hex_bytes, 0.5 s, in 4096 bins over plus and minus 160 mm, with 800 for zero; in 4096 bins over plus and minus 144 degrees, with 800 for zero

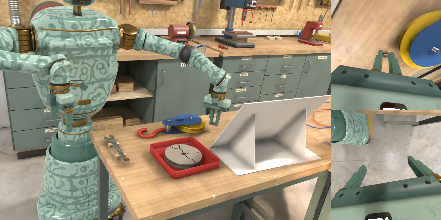R -339 512 1001, 0 100 0, 66 0 -75, 110. L 271 581 1244, 0 100 0, -85 0 52, 16. Base. Camera 622, 3 40 92, 100 -8 0

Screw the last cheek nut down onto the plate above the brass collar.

80080080080080080000086D9496108018044DDFF6800800800
